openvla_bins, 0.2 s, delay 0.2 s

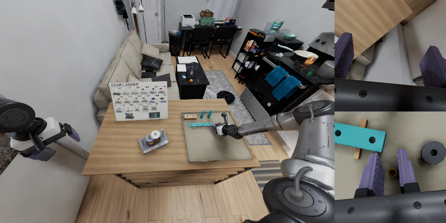R 365 117 845, -28 -4 96, 92 -30 25, 22. L -378 118 391, 0 64 77, -77 49 -41, 94. Base. Head -40 50. Camera 751, 0 -64 -77

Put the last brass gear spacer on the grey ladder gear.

128 128 128 128 129 127 1 128 128 128 128 128 128 255 128 128 128 128 128
